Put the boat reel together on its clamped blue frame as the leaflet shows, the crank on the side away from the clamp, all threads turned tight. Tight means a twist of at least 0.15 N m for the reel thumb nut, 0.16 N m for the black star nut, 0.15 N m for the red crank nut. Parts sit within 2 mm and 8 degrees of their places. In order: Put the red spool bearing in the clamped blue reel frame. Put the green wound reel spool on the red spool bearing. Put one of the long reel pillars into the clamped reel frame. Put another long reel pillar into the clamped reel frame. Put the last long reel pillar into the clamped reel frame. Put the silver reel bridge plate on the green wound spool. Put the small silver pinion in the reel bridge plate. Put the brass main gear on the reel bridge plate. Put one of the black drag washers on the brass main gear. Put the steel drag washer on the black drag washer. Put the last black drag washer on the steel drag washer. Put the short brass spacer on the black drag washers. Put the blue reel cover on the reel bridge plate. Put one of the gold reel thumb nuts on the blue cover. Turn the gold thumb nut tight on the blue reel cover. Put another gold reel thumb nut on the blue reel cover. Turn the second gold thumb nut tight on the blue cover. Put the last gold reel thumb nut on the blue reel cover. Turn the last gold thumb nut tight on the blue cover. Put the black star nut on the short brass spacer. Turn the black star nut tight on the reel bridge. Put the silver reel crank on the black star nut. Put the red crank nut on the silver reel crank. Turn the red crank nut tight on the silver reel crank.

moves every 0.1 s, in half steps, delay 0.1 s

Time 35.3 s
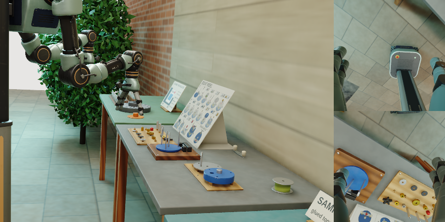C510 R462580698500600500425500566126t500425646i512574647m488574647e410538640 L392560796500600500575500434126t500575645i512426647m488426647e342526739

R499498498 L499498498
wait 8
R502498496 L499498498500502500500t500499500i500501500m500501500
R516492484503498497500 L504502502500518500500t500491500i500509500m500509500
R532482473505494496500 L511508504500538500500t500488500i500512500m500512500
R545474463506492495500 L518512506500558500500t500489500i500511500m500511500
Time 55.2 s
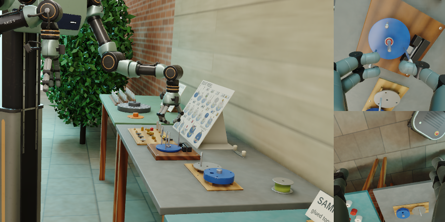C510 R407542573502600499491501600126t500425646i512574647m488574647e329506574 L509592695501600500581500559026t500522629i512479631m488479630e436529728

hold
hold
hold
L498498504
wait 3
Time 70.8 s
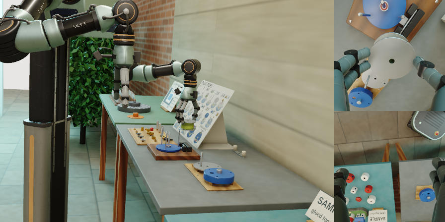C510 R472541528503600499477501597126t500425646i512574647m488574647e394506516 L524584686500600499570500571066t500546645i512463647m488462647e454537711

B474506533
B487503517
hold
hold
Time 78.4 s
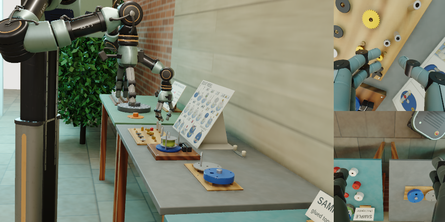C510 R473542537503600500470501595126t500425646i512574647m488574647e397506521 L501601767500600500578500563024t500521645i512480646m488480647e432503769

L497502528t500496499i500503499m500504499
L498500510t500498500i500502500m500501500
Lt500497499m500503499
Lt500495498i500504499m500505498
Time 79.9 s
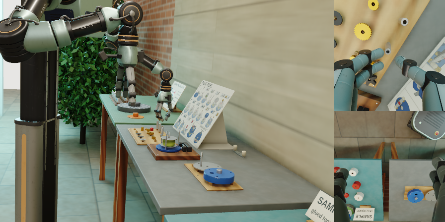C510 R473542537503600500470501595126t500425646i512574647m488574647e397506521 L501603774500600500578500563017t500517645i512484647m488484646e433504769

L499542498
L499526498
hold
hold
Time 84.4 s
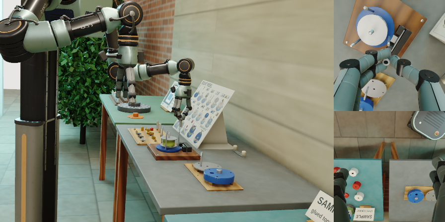C510 R473542537503600500470501595126t500425646i512574647m488574647e397506521 L522584697500600500577500564000t500508645i512492646m488489646e445537715

hold
hold
L495506509494500502500
L493514516488500505500
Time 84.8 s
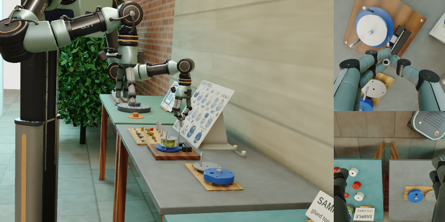C510 R473542537503600500470501595126t500425646i512574647m488574647e397506521 L522584697500600499577501564000t500508645i512492646m488489646e445537715

L491520515491500505500
L495524507
L498536501
L498550501i500501500
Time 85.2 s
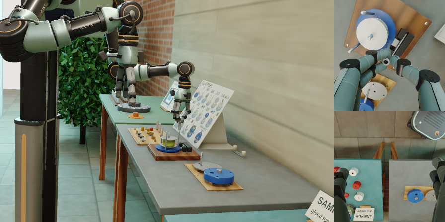C510 R473542537503600500470501595126t500425646i512574647m488574647e397506521 L521589699497600494577506564000t500508645i512492646m488489646e445536720

L497558500t500498499i500500501m500504499
L497560500
L498550501i500501500
L498540501t500497499m500505498
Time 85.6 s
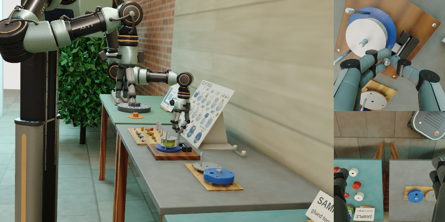C510 R473542537503600500470501595126t500425646i512574647m488574647e397506521 L521601699497600495577506564001t500509645i512492647m488489647e444537717

L498522501
hold
hold
L497498503
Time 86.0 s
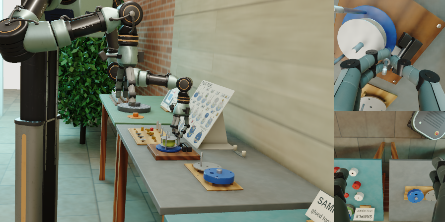C510 R473542537503600500469501595126t500425646i512574647m488574647e397506521 L521605699497600494577506564001t500509645i512492647m488490646e445537716

hold
hold
hold
hold
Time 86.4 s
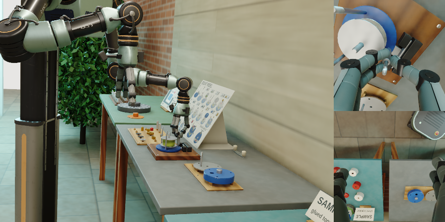C510 R473542537503600500470501595126t500425646i512574647m488574647e397506521 L521605699497600495577506564001t500509645i512492647m488490646e445537716

Lt500498499m500502499
Lt500501500m500501500
Lt500502500i500498500m500498500
Lt500503500i500497500m500497500
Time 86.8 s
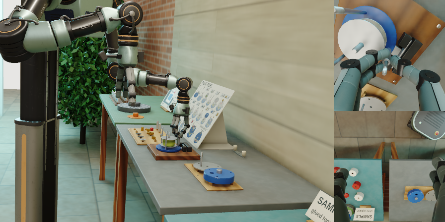C510 R473542537503600500470501595126t500425646i512574647m488574647e397506521 L521605699497600495577506564002t500510646i512492647m488489647e445537716

Lt500504500i500495500m500496500
Lt500505500i500493500m500495500
Lm500496500
Li500497500m500499500
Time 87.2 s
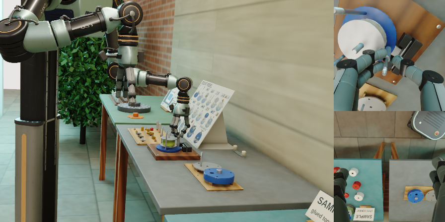C510 R473542537503600500469501595126t500425646i512574647m488574647e397506521 L521605699497600495577506564011t500514646i512487646m488485647e445537716

L498498501m500501500
Lm500502500
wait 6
L500470500
L497444505
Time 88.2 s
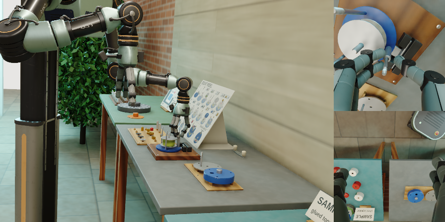C510 R473542537503600500470501595126t500425646i512574647m488574647e397506521 L521605699497600495577506564013t500516646i512486646m488485647e445537716

L491430533
L481440565
L473466600502498499500
L469494616
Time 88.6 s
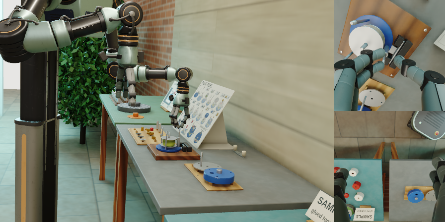C510 R473542537503600500469501595126t500425646i512574647m488574647e397506521 L519593705498600495577505564013t500516646i512486646m488485647e443535725

L467510623502500499500
L467514623t500501500i500499500m500499500
L465516622502500499500
L467514620502498499500
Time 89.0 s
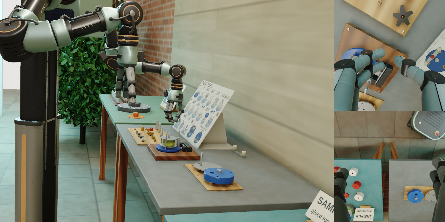C510 R473542537503600500469501595126t500425646i512574647m488574647e397506521 L513594730498600496576504565013t500516646i512485646m488485647e437524749

L465514622503498500500
L465514622t500501500i500499500
L465514625503500497500
L467514620
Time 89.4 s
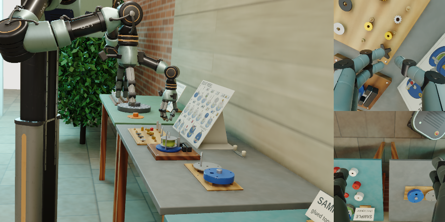C510 R473542537503600500470501595126t500425646i512574647m488574647e397506521 L506598755498600497576503565015t500517646i512485647m488484647e434509765

L465514622503500497500
L468512615m500499500
L472510595503498500500
L479506566
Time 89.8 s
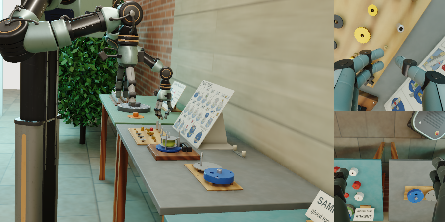C510 R473542537503600500470501595126t500425646i512574647m488574647e397506521 L500601780500600499576501565016t500517646i512484647m488484647e433499772

L490502535502500499500
hold
hold
L496498498
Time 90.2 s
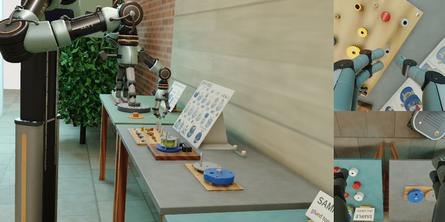C510 R473542537503600500470501595126t500425646i512574647m488574647e397506521 L497602789500600499575500566017t500517646i512484647m488483647e434498772

L497502500
L500520500
L499542498
L499550496
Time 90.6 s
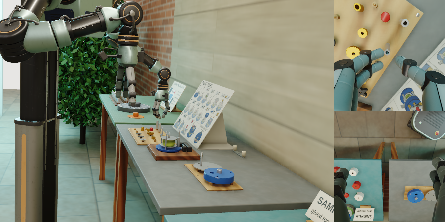C510 R473542537503600500470501595126t500425646i512574647m488574647e397506521 L497603789500600500575500566017t500517646i512484647m488483647e434500771

L499544498
L499524498
hold
L497498500
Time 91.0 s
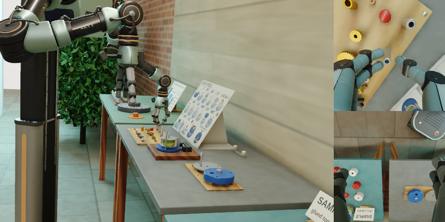C510 R473542537503600500470501595126t500425646i512574647m488574647e397506521 L497612789500600499575500566017t500517646i512484647m488483647e436509765

hold
Lt500496500i500504500m500505500
Lt500495500i500505500m500506500
Lt500495500
